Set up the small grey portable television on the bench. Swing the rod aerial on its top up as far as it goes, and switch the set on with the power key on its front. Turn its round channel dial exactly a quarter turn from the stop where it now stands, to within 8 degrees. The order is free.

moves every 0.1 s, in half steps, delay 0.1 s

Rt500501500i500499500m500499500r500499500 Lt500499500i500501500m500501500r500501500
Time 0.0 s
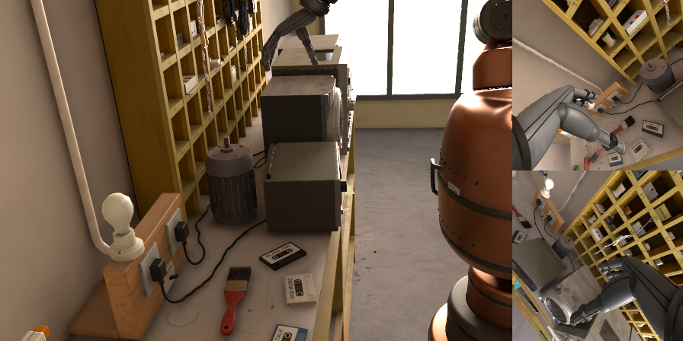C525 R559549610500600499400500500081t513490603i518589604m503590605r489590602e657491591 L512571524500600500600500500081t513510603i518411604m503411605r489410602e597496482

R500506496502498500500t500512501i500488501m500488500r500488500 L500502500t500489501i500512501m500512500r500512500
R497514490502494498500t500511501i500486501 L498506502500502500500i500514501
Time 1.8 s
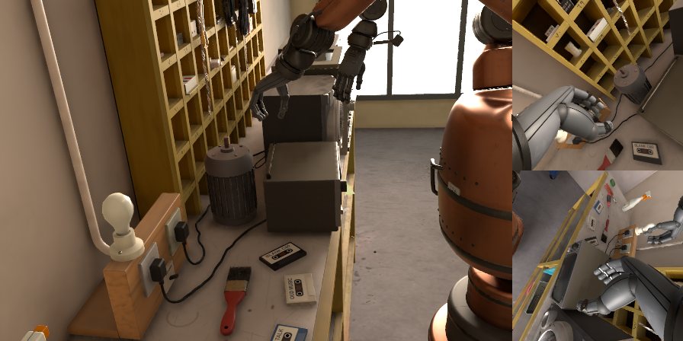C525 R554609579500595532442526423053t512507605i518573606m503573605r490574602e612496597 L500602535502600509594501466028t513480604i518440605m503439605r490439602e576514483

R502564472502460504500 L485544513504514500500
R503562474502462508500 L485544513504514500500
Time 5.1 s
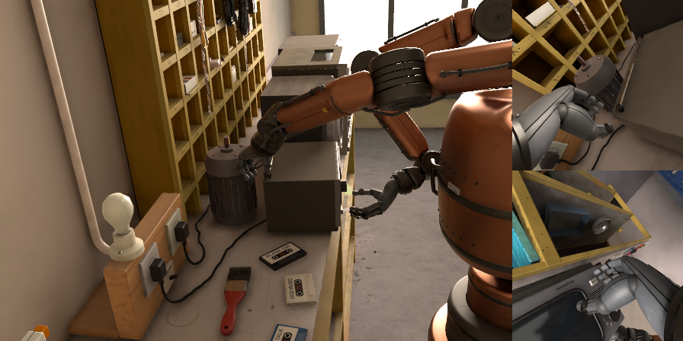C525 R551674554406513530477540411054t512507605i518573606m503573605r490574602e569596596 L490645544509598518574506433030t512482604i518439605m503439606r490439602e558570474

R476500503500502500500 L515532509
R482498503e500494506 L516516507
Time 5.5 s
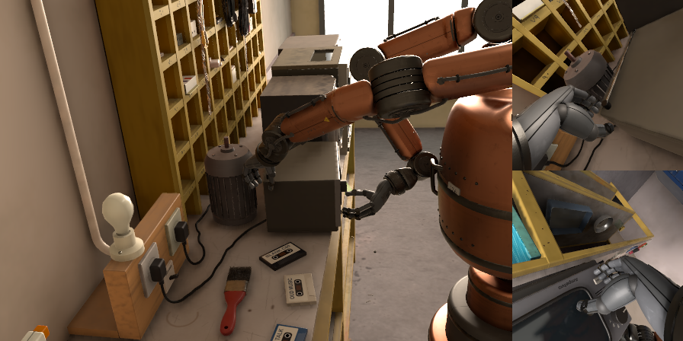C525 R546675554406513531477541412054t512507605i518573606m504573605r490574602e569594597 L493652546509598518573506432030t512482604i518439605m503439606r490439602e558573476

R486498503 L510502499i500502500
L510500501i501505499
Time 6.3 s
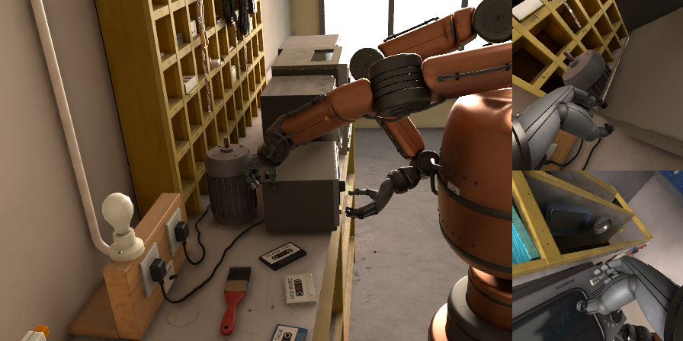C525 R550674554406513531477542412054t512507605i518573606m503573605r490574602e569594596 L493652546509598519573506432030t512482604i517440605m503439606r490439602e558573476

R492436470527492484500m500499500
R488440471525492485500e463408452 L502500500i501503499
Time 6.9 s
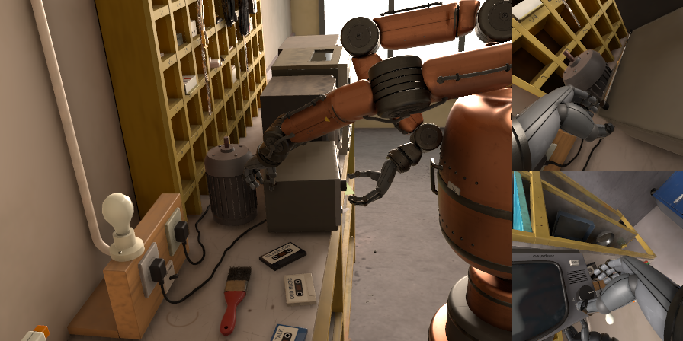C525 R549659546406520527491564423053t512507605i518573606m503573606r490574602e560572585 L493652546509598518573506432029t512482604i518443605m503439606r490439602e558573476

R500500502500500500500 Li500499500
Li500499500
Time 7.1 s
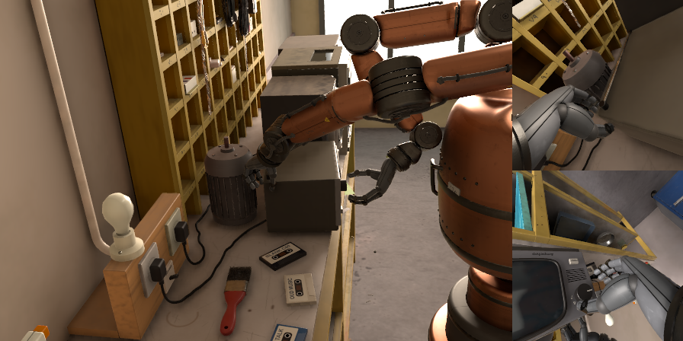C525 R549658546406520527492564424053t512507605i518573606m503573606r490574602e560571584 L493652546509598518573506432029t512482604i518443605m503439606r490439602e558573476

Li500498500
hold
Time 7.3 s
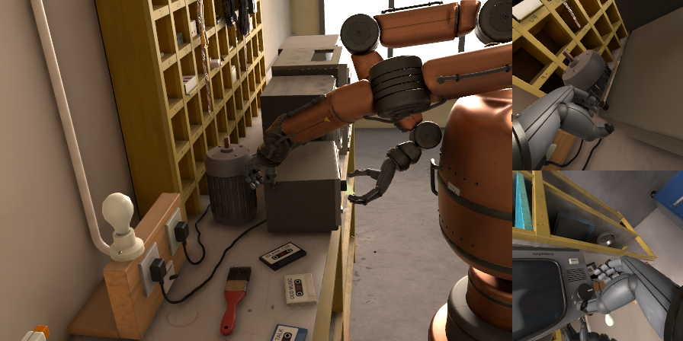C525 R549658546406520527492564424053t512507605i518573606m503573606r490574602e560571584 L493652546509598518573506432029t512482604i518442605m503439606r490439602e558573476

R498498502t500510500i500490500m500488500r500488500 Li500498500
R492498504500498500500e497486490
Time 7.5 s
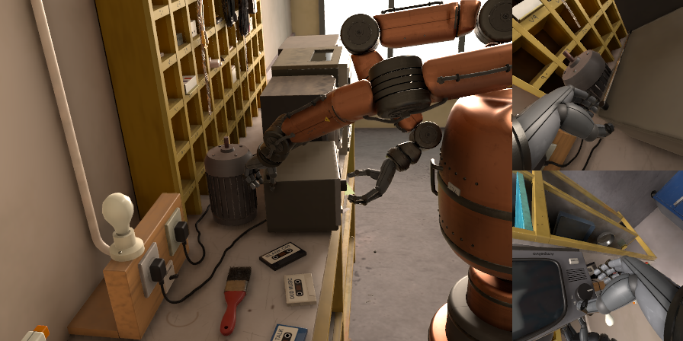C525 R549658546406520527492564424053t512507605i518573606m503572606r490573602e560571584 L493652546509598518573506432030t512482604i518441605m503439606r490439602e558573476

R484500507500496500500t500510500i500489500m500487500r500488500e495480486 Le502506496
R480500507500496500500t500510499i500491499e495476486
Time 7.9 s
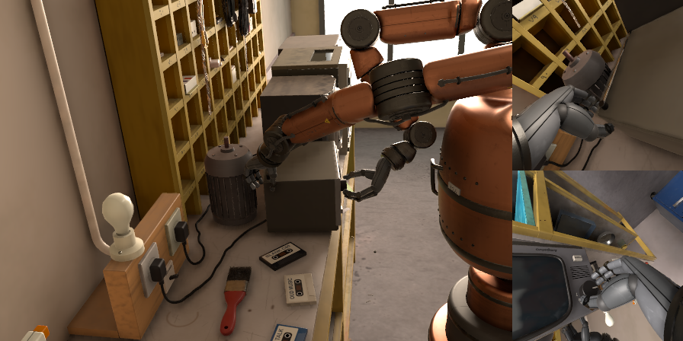C525 R545658548405520525493564424030t512517605i518560605m503559606r490560602e559568582 L493652546509598518573506432030t512482604i518440605m503439606r490439602e558574475

R492500502t501506499i500497500m501497499r500494500
Rt502520495i500490497m501494497r500498500
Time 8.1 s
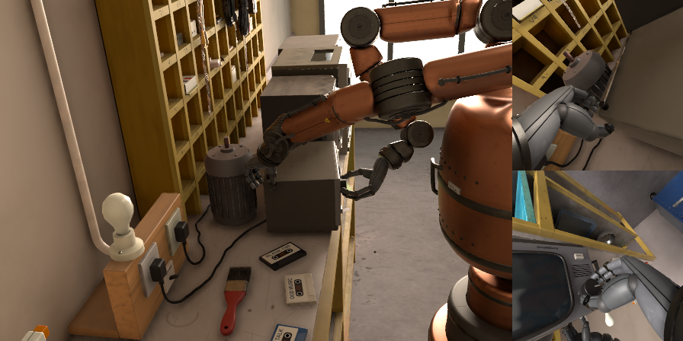C525 R544658548405520524494564424028t512516604i518557605m503557606r489558602e559566582 L493652546509598518573506432030t512482604i518440605m503439606r490439602e558574475

R496500502t503532489i499483494m501490496r500494500
Rt503532488i499484494r500494499
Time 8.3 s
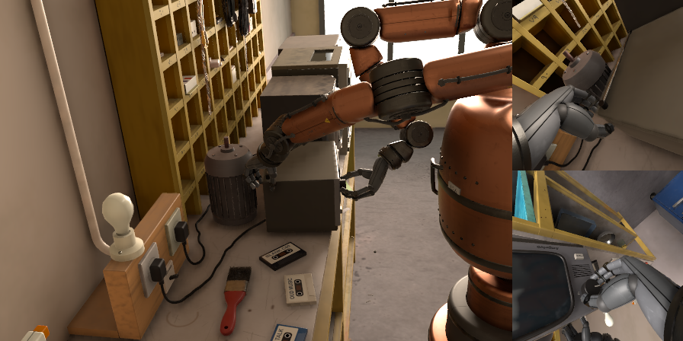C525 R544658548405520524494564424023t512519604i518555605m504555605r489556603e559566582 L493652546509598518573506432031t512482604i518439605m503439606r490439602e558574475

R500500500496500500500t503528490i499485495m500491497r500495500 Li500500501
R500500500490500501500t504531488i500482494m500489496r500498500
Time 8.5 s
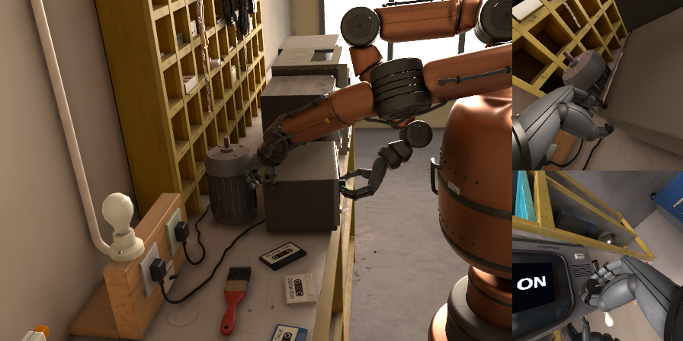C525 R544658548405520524494564424022t512520604i517555605m504555605r489552602e559566582 L493652546509598518573506432031t512482604i518439605m503439606r490439602e558574475

R502500500482500501500t505530488i500483494r500499500 Li500501501
R502500500472500502500t504527491i499485495m501490497
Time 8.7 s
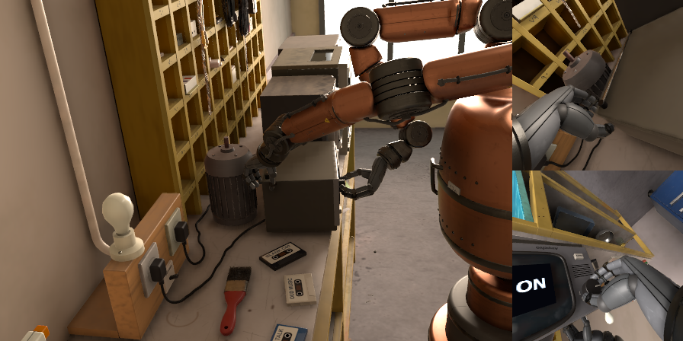C525 R544658548405520523494561421022t511520604i519555605m503555605r489551602e559566583 L493652546509598518573506432031t512482604i518438606m503439606r490439602e558574475

R502500500466500502500t504522493i498488496m501493498 Li500502500
R502500500464498502500t504518495i498491497m500494498
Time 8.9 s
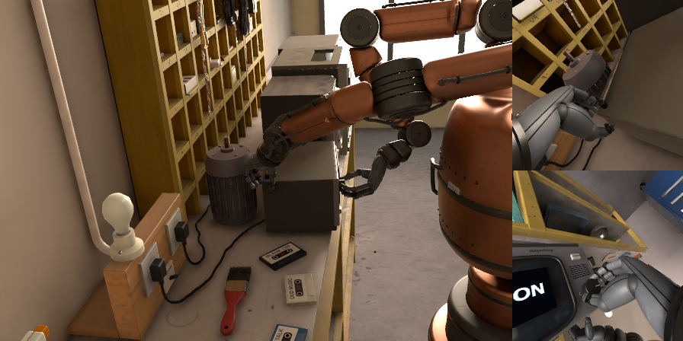C525 R544658548405522521493551414022t511520604i519555605m503555605r489551602e560568586 L493652546509598518573506432031t512482604i518438606m503439606r490439602e558574475

R502500500464498502500t504514497i499493498m500495498
R504502500462500502500t503511498i499494499m500496499e519528551 Li500502499
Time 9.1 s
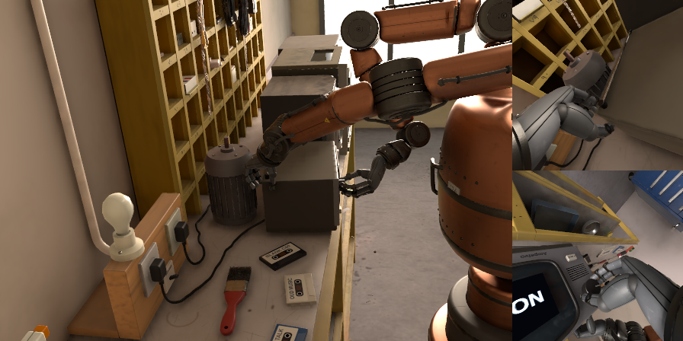C525 R544658548404524517493539408023t512520604i518555605m503555605r489551602e561569590 L493652546509598518573506432031t512482604i518438606m503439606r490439602e558574475

R504502500462500502500t502510498i500495499e525534559
R504502502462498502500t503510498i500496499 Li500503499
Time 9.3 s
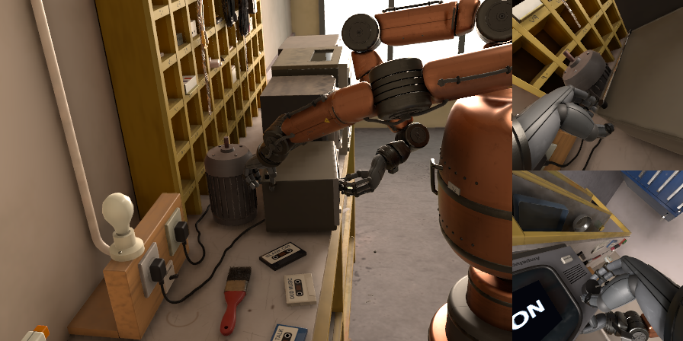C525 R544658548404525515492526404024t512518604i517555605m503555605r489551602e563572595 L493652546509598518573506432031t512482604i518438606m503439606r490439602e558574475

R502502500462498502500
R504502500464500502500t504514497i499494498
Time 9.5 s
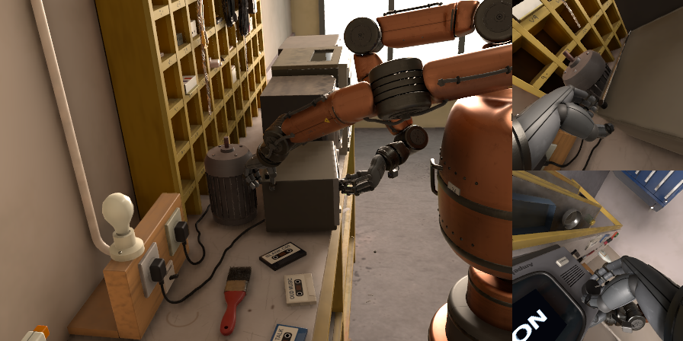C525 R544658549404526510493513401024t511518604i518555605m503555605r489551602e566575601 L493652546509598518573506432031t512482604i517439605m503439606r490439602e558574475

R504502498464500502500t505519495i499492497m500495498
R504502498462498502500t505521494i499491497m500494498
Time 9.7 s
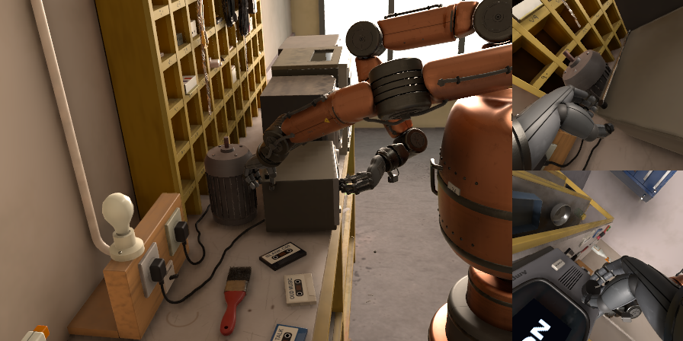C525 R544658549404526508492500400024t511518604i517554605m503555605r489551602e568578604 L493652546509598518573506432031t512482604i517439605m503439606r490439602e558574475

R504502498462498502500t505523493i500489497m501492497r500498500
R504502498462500502500t505525493
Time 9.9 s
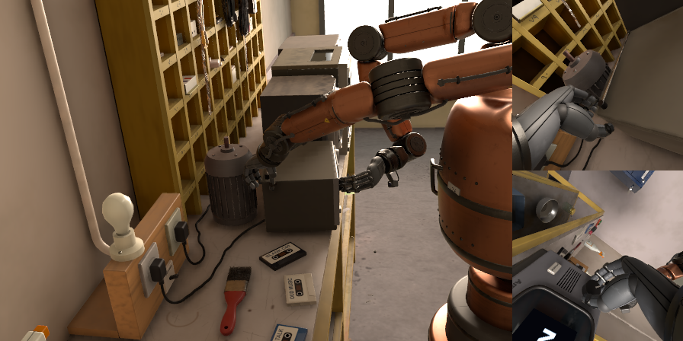C525 R543658549403525503493486401023t511519604i517554605m503554605r489551602e569582606 L493652546509598518573506432031t512482604i517439605m503439606r490439602e558574475

R506502498462500502500
R506504498462498502500t506523493
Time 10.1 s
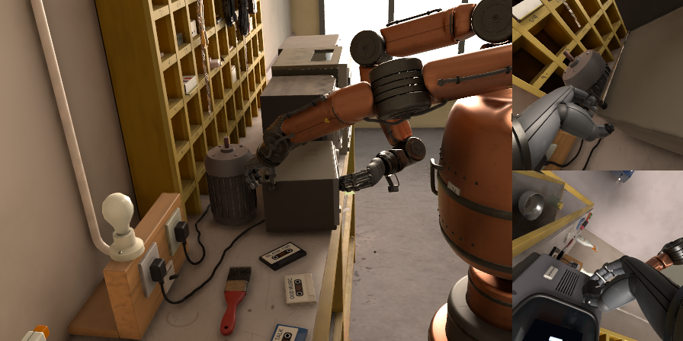C525 R543658549403524500493472404022t511519604i518554605m503555605r489549602e571585608 L493652546509598518573506432031t512482604i517439605m503439606r490439602e558574475

R504504496462498502500t506518495i499492497m500493498 Li501503500
R504504496462500502500t506513497i499494498m500494498
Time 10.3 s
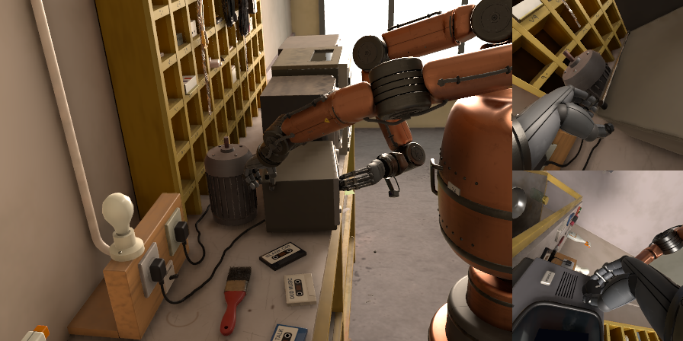C525 R543658549403523497494459409022t510520604i518554605m503555606r489549602e573589609 L493652546509598518573506432031t512482604i517440605m503439606r490439602e558574475

R504504496464500500500t506510498i499496499m500495499
R504504498464498500500t506507499i500496499
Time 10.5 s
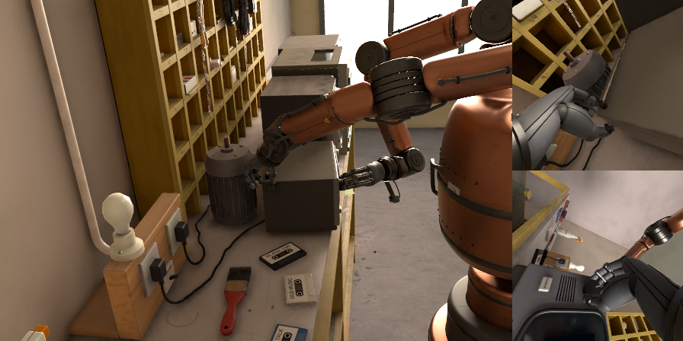C525 R543658549402521494494447416023t511520604i517555605m503556606r489549602e575593609 L493652546509598518573506432030t512482604i518440605m503439606r490439602e558574475

R504504498462498502500t505506499i500497499
R504504496462500502500m501495498e526546501
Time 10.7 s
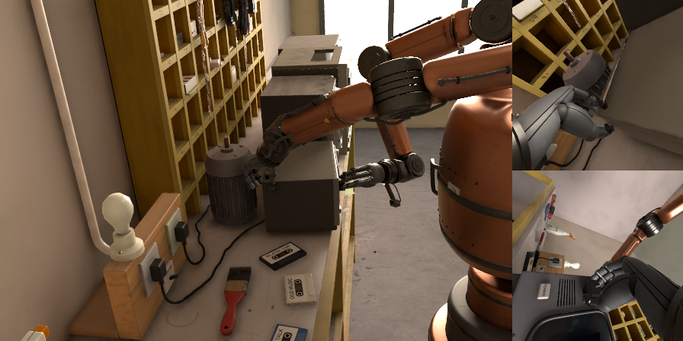C525 R543658549402520490495436423024t511519604i517555605m503556606r489549602e577597610 L493652546509598518573506432030t512482604i518440605m503439606r490439602e558574475

R504502498468500502500t503508499i500496499m501493498
R504502498476500501500t502511498i500495499m501492497
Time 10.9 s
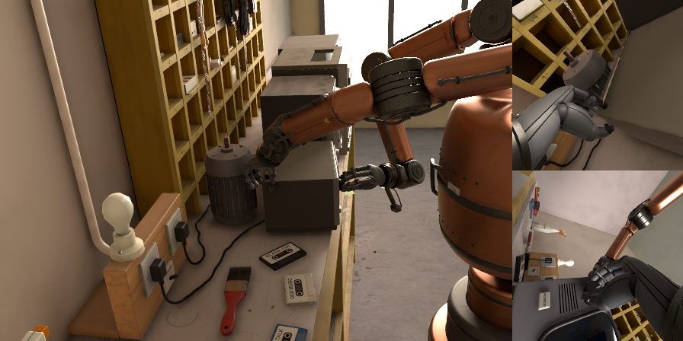C525 R544658548402517488495426433023t514520604i517554605m503556606r489549602e580601610 L492652546509598518573506432030t512482604i518440605m503439606r490439602e558574475

R502502498486500501500t502517495i500492498m501490496r500497499e514518501 Li500502499
hold
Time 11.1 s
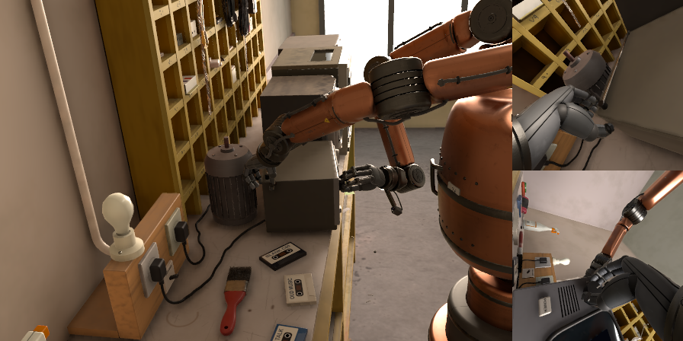C525 R544658548402516487496421438022t513520604i518553605m503556606r489549602e581604610 L492652546509598518573506432030t512482604i518440605m503439606r490439602e558574475

Rt503514496i499494498m501492497
Rt502512497i499496499r501498499
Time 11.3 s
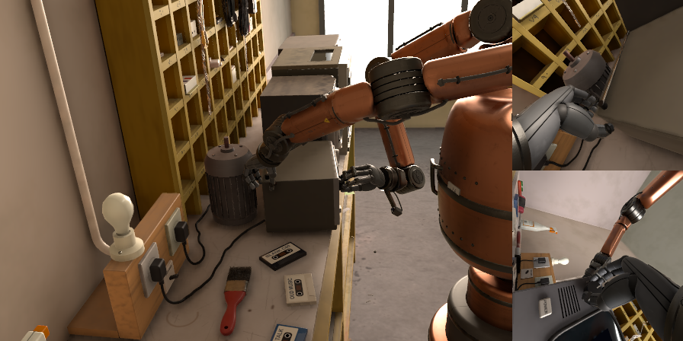C525 R543658548402515487496421439021t513521604i517553605m503556606r489548602e583605610 L492652546509598518573506432030t512482604i518440605m503439606r490439602e558574475

Rt502511498i499497499r501499500
R504502496496500498500t502510498m500493497 Li500501500
R504502496492500498500t502509498i500498499e512514503
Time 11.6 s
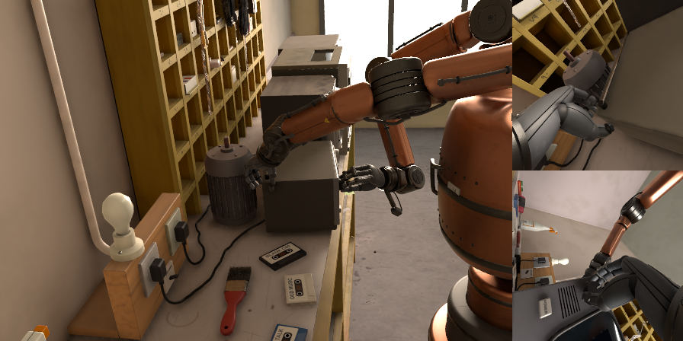C525 R543658548402515487496421439022t513520604i517553605m503556606r490549602e583605610 L492652546509598518573506432030t512482604i518440605m503439606r490439602e558574475

R504502496484500499500t502508499e525524509
R504500496476500501500i500498500
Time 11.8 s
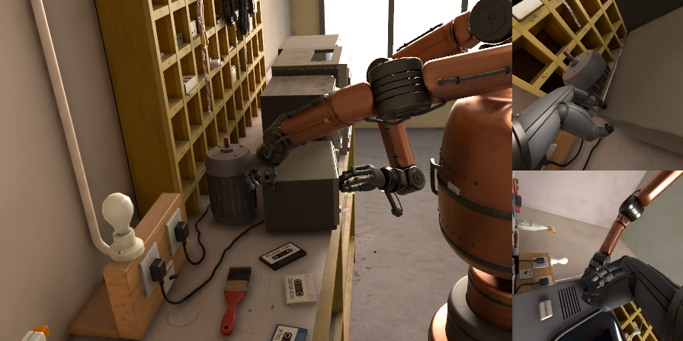C525 R543658548402515486495418442022t513520604i517553605m502556606r490549603e584606611 L493652546509598518573506432031t512482604i517439605m503439606r490439602e558574475

R504500496474500501500t502510498i500497500m501491497r500498499e524530499
R504502496480498499500
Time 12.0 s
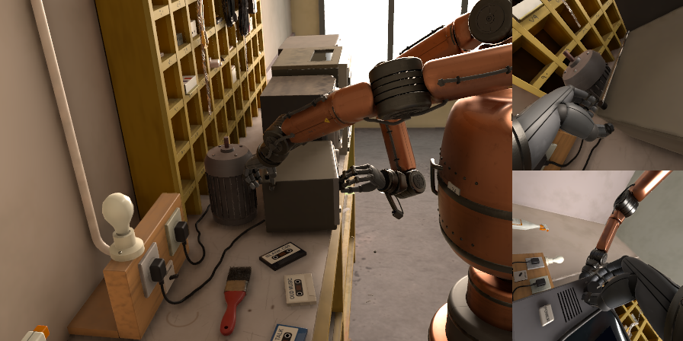C525 R544658548402513485496413450022t513520605i517553605m502556606r490549603e586609611 L493652546509598518573506432031t512482604i517439605m503439606r490439602e558574475

R502502496488498499500t502509498i500497499m501493498e516516501
R504502496494500500500t502507499i500499500 Li501502500
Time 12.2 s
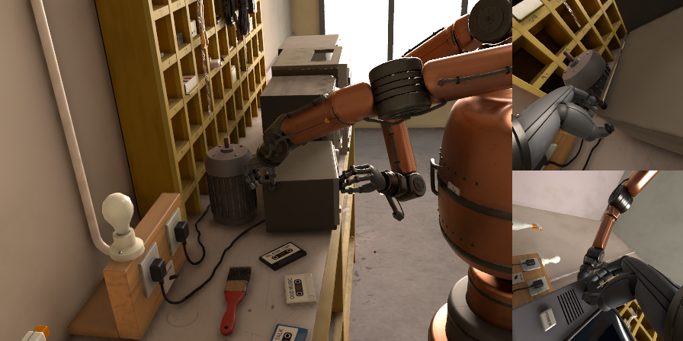C525 R543658548402512484496410456022t513520604i517553605m502557606r489549602e589612611 L493652546509598518573506432031t512482604i517439605m503439606r490439602e558574475

Rt502504499m501494498r500499500
Rt501503499i500500499
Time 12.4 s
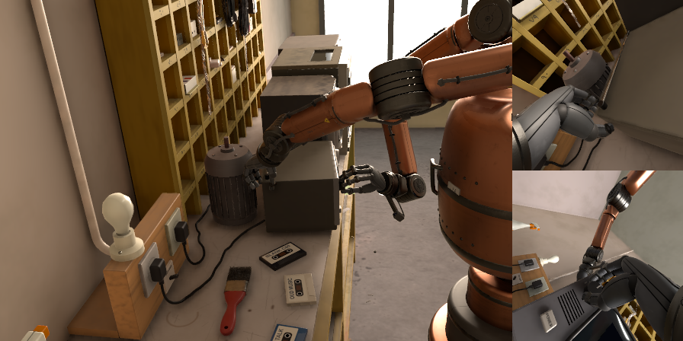C525 R544658548402511484496410457022t513520604i518554605m503557606r489549602e590612611 L493652546509598518573506432031t512482604i518440605m503439606r490439602e558574475

Rt501502499i500500499m501495498
Rt501502500i500501500m500497499r500499500 L502498500i500502500
Rt500501500i500500501m499500500r500500499 L500496498500498500500
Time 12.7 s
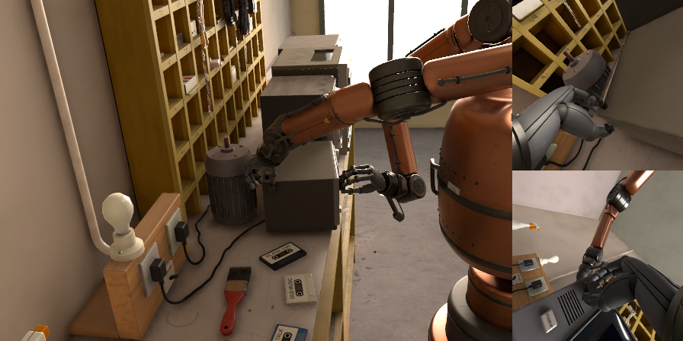C525 R544658548402511484496410457023t512520604i518554605m503557606r489550603e590612611 L493652546509598518573506432031t512482604i518440605m503439606r490439602e558574475

R508500496t500498500i500502501m500502500r500502500 L496492496500496500500
R514500497t500496500i500504500m500504500r500504500 L494488494500492500500
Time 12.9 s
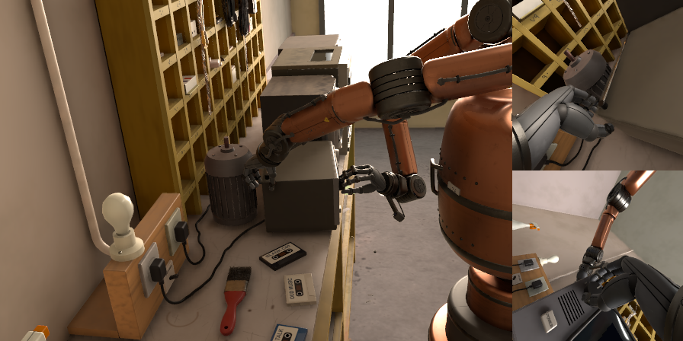C525 R544658548402511484496410457024t512520604i518555606m502558607r489550603e590613611 L492651546509598518574506433031t512482604i518439605m503439606r490439602e558574475

R522500497t500490500i500512500m501510499r499517500 L494482492500492500500i500501500
R530498498500500498500t500489500i500515500m501513499r500518499e515506511 L496474492i500499500
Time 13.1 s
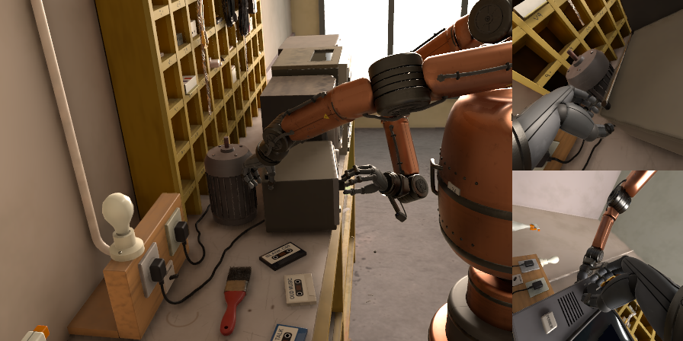C525 R545658548402512484496410457029t512517604i518557606m502560607r489553603e590613611 L492650545508598519576506435030t512482604i518441605m503439606r490439602e558572476

R528484506499500490500m501510499r501513499e526492535 L498468494500498500500
R517460521497502476500t500496500r501508499e521458557 L500464494
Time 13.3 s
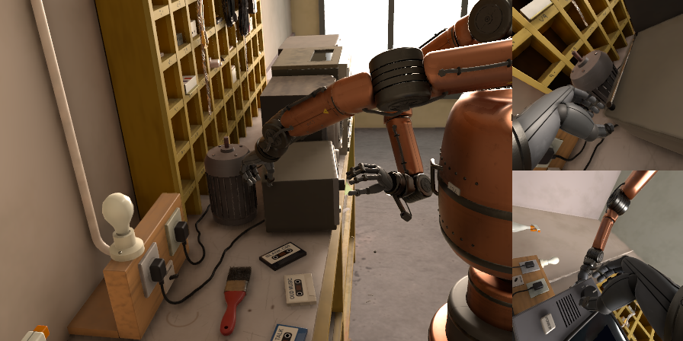C525 R549658548402513484495410457045t512510604i518567606m503569606r488566603e591613612 L491647545508598519577506436030t512482604i518441605m503439606r490439602e558570475

R504442530496502466500m500501499e507428564 L504466496500504502500i500499500
R496434532496502462500e497410560 L510472495502512504500
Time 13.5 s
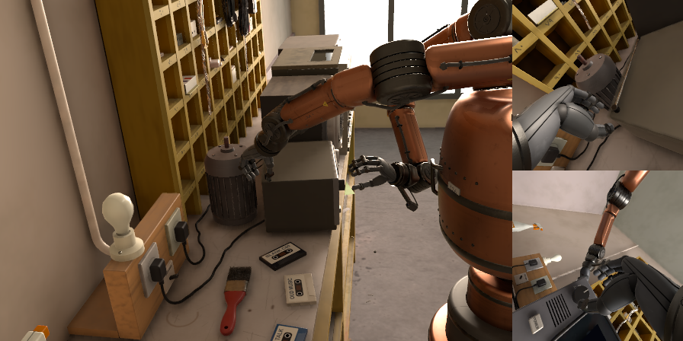C525 R550653550404523484485410459050t512508604i518571606m503571605r489570602e594609618 L491643544508598519577506436030t512482604i518440605m503439606r490439602e558566474

R488434535496504462500m500499500 L514482497502518506500
R482438539498506464500 L516490497502520508500
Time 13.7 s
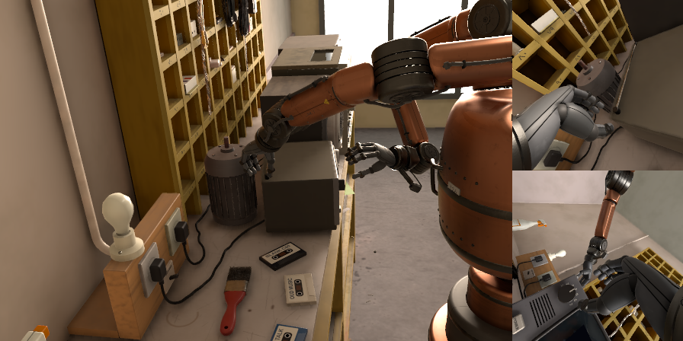C525 R550646554408537485472413460050t512508604i518571606m503571605r489571602e594600625 L492641544507598519573508432031t512482604i518439605m503439606r490439602e558565472

R476444543500506464500 L518496499504522508500
R469452548502508462500 L518500499504522508500
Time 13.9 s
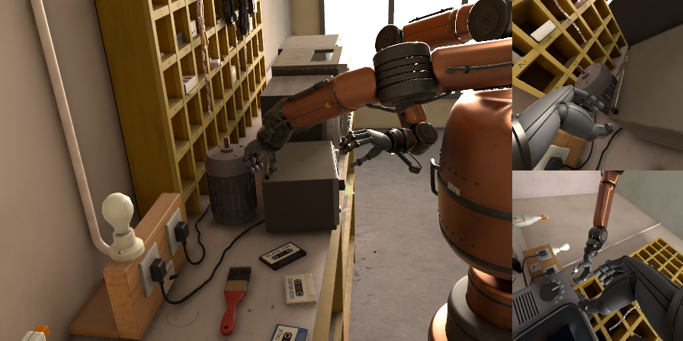C525 R548640558414549486459417461050t512508604i518571606m503571605r489571602e594589630 L494640544506598520567511427031t512482604i518439605m503439606r490439602e558566469

R459464550502510464500 L516502501502522508500
R453476551504512464500 L516502501502522508500
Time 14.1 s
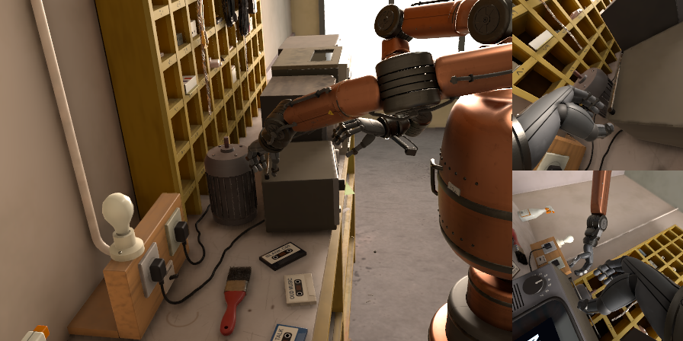C525 R544636564421561489447424462050t512508604i518571606m503570605r489571602e593576633 L496640544504598521561514422031t512482604i518439605m503439606r490439602e559569466

R451486553504512464500 L516502499504520506500
R449492553504514466500 L518502499504520506500
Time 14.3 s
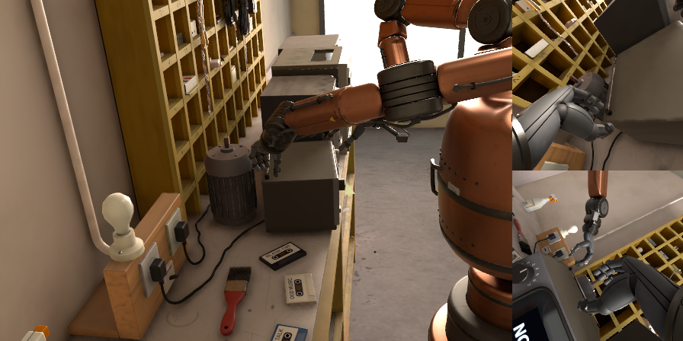C525 R539634569430571493436433463050t512508604i518571606m503570605r489571602e593564634 L497640544503598521554516417031t512482604i518439605m503439606r490439602e559572464

R447496553506516466500 L518500499502522508500
R447496551508518466500e482418465 L518500501502522508500
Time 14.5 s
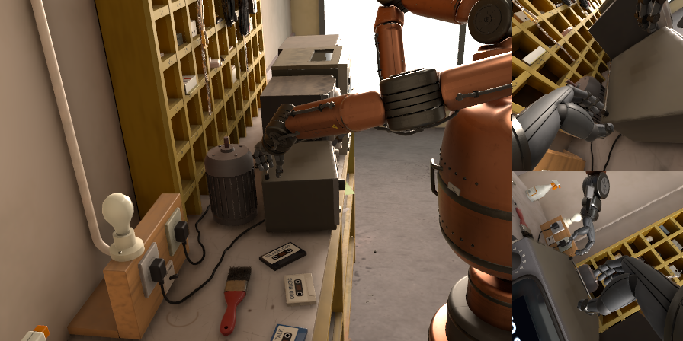C525 R534634575439579498426442466050t512508604i518571606m503570605r489571602e593554632 L499641544503597522547518414031t512482604i518439605m503439606r490439602e560575462

R447496549508520468500e480428459 L518502501502520506500
R446500547506520470500 L518502501504520506500
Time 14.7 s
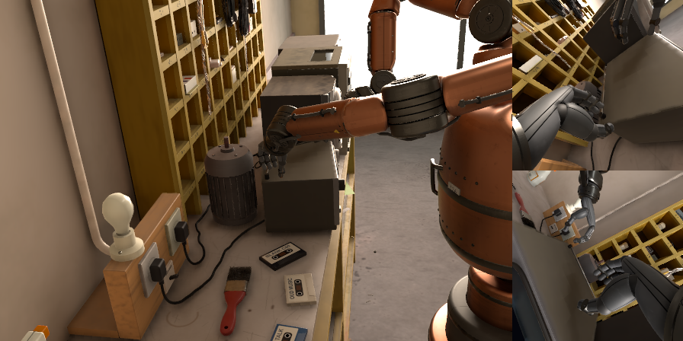C525 R529634581450587504417453469050t512508604i518571606m503570605r489571602e591545629 L501641544502597523539521410031t512482604i518439605m503439606r490439602e560577461

R444504543506522470500 L518502501504522508500
R442504539508524469500 L516500501502522508500
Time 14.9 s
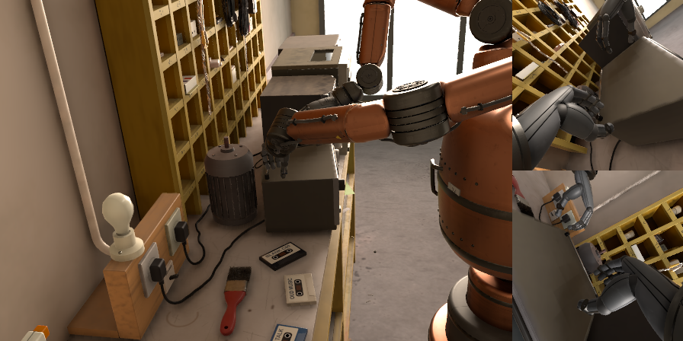C525 R523635586461592509410464475050t512508604i518571606m503570605r489571602e589539625 L503641544501597524532523408031t512482604i518439605m503439606r490439602e561580460

R442508533508524469500 L516502499502522506500
R442512531506524472500 L516500499502522506500
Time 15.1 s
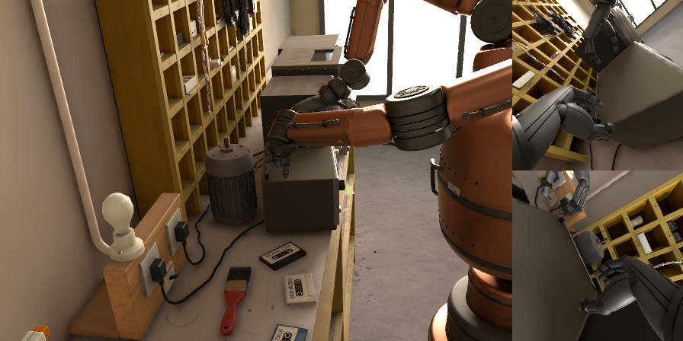C525 R517636590472595514405475482050t512508604i518571606m503570605r489571602e586535619 L505641544500597525523524406031t512482604i518439605m503439606r490439602e562582459

R443516527507526474500 L518502499502520508500
R445516523507526474500 L518502501502520508500
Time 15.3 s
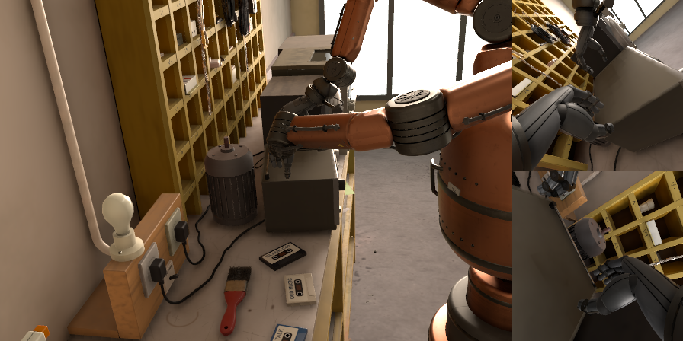C525 R511638593484597518402486490050t512508604i518571606m503570605r489571602e581532613 L506641544500597526515526405031t512482604i518439605m503439606r490439602e562584459

R453512517505522480500 L514500501504516506500
R466506510503516486500 L508500500502512504500
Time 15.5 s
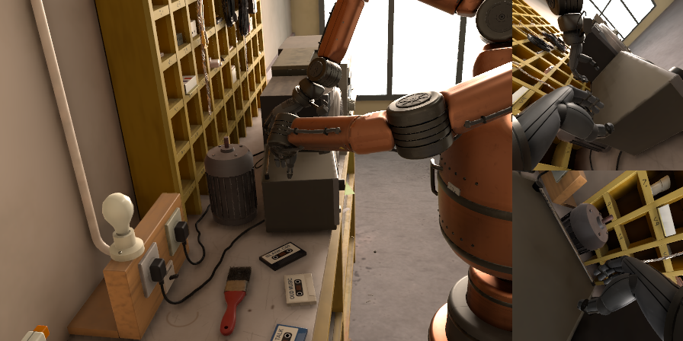C525 R506640595495598521400495499050t512508604i518571606m503570605r489571602e575532604 L508641544499596527507527404031t512482604i518439605m503439606r490439602e563585459

R484504507502510492500 L506500500
R494500502 L504498502500502500500
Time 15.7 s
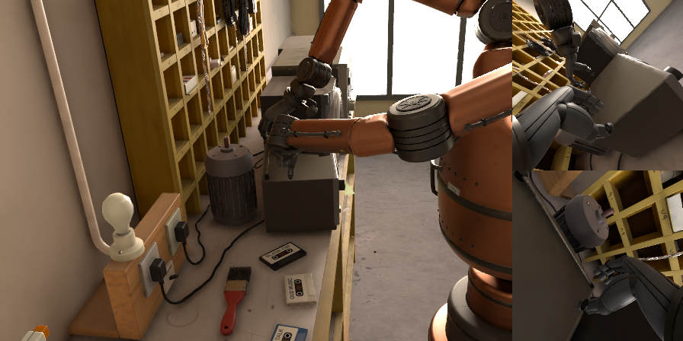C525 R503640596501597522400500504050t512508604i518571606m503570605r489571602e572532597 L509642544499596528504528404031t512482604i518439605m503439606r490439602e563586459

R500500502500502500500
R502500500
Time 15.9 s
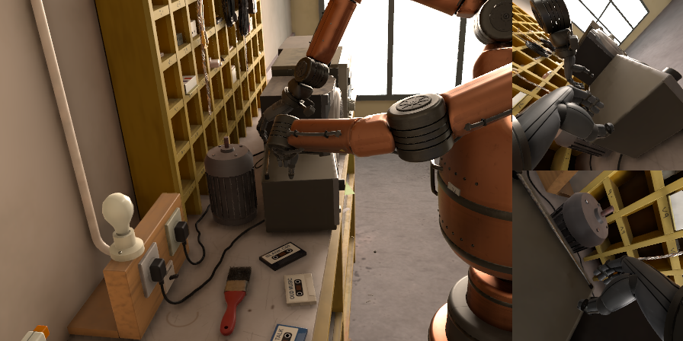C525 R503641597501597522400500505050t512508604i518571606m503570605r489571602e571532595 L509642544499596528503528404031t512482604i518439605m503439606r490439602e563586459

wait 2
Lt501500500
Lt513496501i500491500m500496501
